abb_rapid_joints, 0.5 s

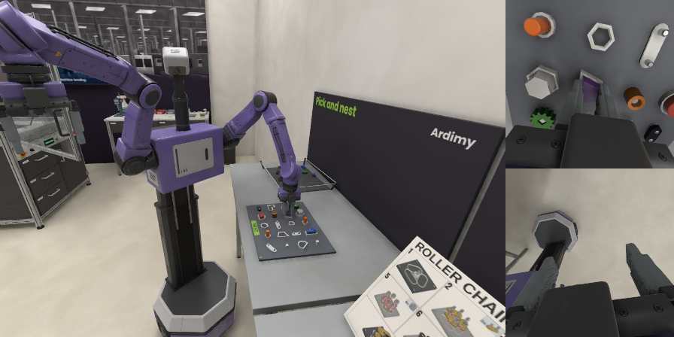R joints 157 -14 -72 77 78 -136 -11, 349 -473 1369, 0 0 -100, 0 -100 0, 94. L joints 140 9 2 110 -7 -36 -17, 472 263 912, 0 0 -100, -59 -81 0, 21. Torso joints 778. Base. Camera 996 -501 1515, -65 65 -39, 70 71 1
T_ROB_R: MoveAbsJ [157.3,-14.1,-71.7,77.1,78.3,-136.0,-10.6], vmax, fine, tool0;
T_ROB_R: g_MoveTo 94.0;
T_ROB_L: MoveAbsJ [139.7,9.2,2.4,109.8,-7.2,-35.8,-16.7], vmax, fine, tool0;
T_ROB_L: g_MoveTo 21.0;
Set_torso [777.5];
Set_base [0.0,0.0,0.0];

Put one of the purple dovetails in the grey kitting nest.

T_ROB_R: MoveAbsJ [157.4,-14.1,-71.6,77.0,78.3,-136.1,-10.5], vmax, fine, tool0;
T_ROB_L: MoveAbsJ [139.6,9.1,2.4,109.8,-7.3,-35.6,-16.6], vmax, fine, tool0;
T_ROB_L: g_MoveTo 32.0;
Set_base [0.1,-0.1,0.0];
